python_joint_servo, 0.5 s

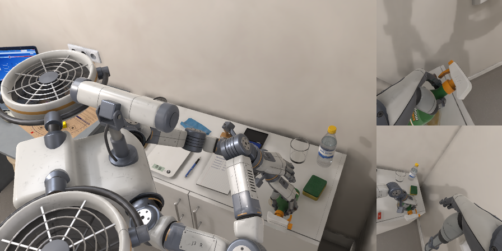R joints 104 48 -72 121 -103 98 -110, 421 -122 421, 0 0 -100, 100 0 0, 96, tips 15 -12 123, 21 106 124, 4 106 125, -13 107 122, -28 104 102. L joints 54 7 -62 45 72 -47 -17, 534 -40 70, -17 -15 -97, -72 69 2, 22, tips 15 -31 123, 23 -66 125, 7 -70 125, -10 -43 56, -22 -42 51. Torso joints 635. Camera 95 -703 1303, 14 70 -70, 95 -29 -10
right.servo_j([1.808, 0.833, -1.262, 2.108, -1.805, 1.707, -1.925])
right.gripper.move(0.096)
right.move_thumb(0.015, -0.012, 0.123)
right.move_index(0.021, 0.106, 0.124)
right.move_middle(0.004, 0.106, 0.125)
right.move_ring(-0.013, 0.107, 0.122)
right.move_little(-0.028, 0.104, 0.102)
left.servo_j([0.934, 0.114, -1.084, 0.785, 1.259, -0.814, -0.294])
left.gripper.move(0.022)
left.move_thumb(0.015, -0.031, 0.123)
left.move_index(0.023, -0.066, 0.125)
left.move_middle(0.007, -0.070, 0.125)
left.move_ring(-0.010, -0.043, 0.056)
left.move_little(-0.022, -0.042, 0.051)
torso.move(0.635)

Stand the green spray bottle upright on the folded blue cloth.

right.servo_j([1.808, 0.834, -1.261, 2.110, -1.805, 1.707, -1.924])
left.servo_j([0.929, 0.168, -0.913, 0.728, 1.444, -0.872, -0.250])
left.gripper.move(0.007)
left.move_thumb(0.019, -0.061, 0.111)
left.move_index(0.022, -0.052, 0.120)
left.move_middle(0.006, -0.053, 0.118)
